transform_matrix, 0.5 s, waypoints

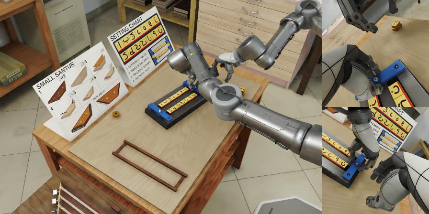R 626 -142 963, 0 0 -100, 98 -21 0, 40, tips 14 23 134, 26 79 136, 7 79 135, -11 43 71. L 733 -96 881, 0 0 -100, 24 97 0, 21, tips 16 -34 133, 26 -71 135, 7 -71 135, -11 -47 60. Base. Camera 222 919 1843, 41 -59 -70, -82 -57 0
right matrix: 0.210 0.978 0.001 0.626 0.978 -0.210 -0.001 -0.142 -0.001 0.001 -1.000 0.963; gripper: 0.040; thumb: 0.014 0.023 0.134; index: 0.026 0.079 0.136; middle: 0.007 0.079 0.135; ring: -0.011 0.043 0.071
left matrix: -0.972 0.236 0.003 0.733 0.236 0.972 -0.002 -0.096 -0.004 -0.001 -1.000 0.881; gripper: 0.021; thumb: 0.016 -0.034 0.133; index: 0.026 -0.071 0.135; middle: 0.007 -0.071 0.135; ring: -0.011 -0.047 0.060
base: 0.000 0.000 0.000

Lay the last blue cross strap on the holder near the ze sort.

right matrix: 0.210 0.978 0.001 0.625 0.978 -0.210 -0.002 -0.142 -0.002 0.001 -1.000 0.963; gripper: 0.041
left matrix: -0.972 0.236 0.003 0.734 0.236 0.972 -0.003 -0.097 -0.004 -0.002 -1.000 0.894; gripper: 0.025; thumb: 0.016 -0.032 0.133; index: 0.026 -0.073 0.135; middle: 0.007 -0.073 0.135
